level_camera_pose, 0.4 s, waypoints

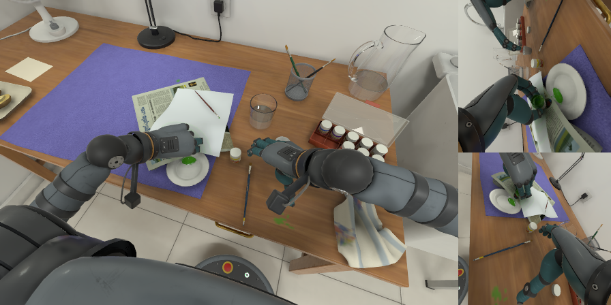R 97 454 212, 0 100 0, -52 0 86, 96, tips 15 -30 113, 21 123 113, 4 123 114, -13 124 111, -28 118 91. L -120 468 315, -6 77 64, -100 0 -9, 22, tips 14 -28 124, 24 -66 126, 6 -63 126, -10 -42 59, -22 -40 53. Camera 1282, 0 85 53, 100 0 0
R524614303500600500448500586096t500500500i500500500m500500500r500500500l500500500 L470617329494577564400500491022t500500500i500500500m500500500r500500500l500500500

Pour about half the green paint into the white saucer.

Rl500501498 L470617329494577564400500491007t501492498i499505499m500504499
